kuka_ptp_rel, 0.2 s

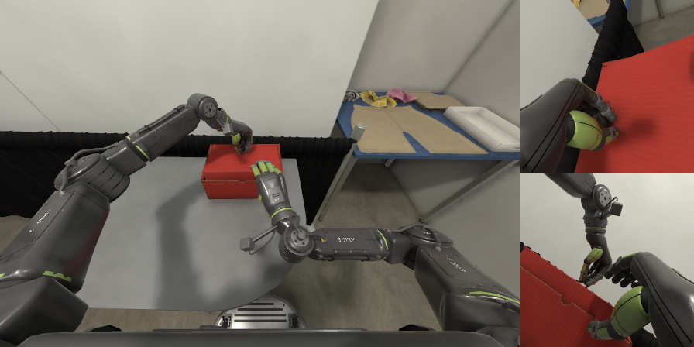R joints 44 32 -86 129 -42 -74 83, 443 8 948, 77 27 -58, 55 18 81, 70, tips 15 4 124, 21 89 125, 4 89 125, -12 90 122, -27 90 109. L joints 76 25 -69 71 81 -64 -13, 606 65 931, -1 0 -100, -59 81 1, 6, tips 15 -36 125, 21 -57 126, 4 -57 125, -12 -58 122, -28 -60 109. Torso joints 394. Base. Head 0 48. Camera 102 0 1361, 67 0 -74, 0 -100 0

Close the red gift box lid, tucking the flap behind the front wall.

R: PTP_REL {A1 1.34, A2 3.74, A3 0.04, A4 2.42, A5 1.55, A6 2.04, A7 1.05}
R: GRIP(77.0)
R: SET_thumb({thumb_x -0.4, thumb_y -2.5, thumb_z 0.0})
R: SET_index({index_x 0.0, index_y 2.2, index_z 0.0})
R: SET_middle({middle_x 0.0, middle_y 2.7, middle_z 0.0})
R: SET_ring({ring_x 0.0, ring_y 2.3, ring_z 0.0})
R: SET_little({little_x -0.1, little_y 1.4, little_z -1.3})
L: PTP_REL {A1 -0.37, A2 0.94, A3 -0.10, A4 2.15, A5 -0.48, A6 0.05, A7 1.31}
L: GRIP(8.8)
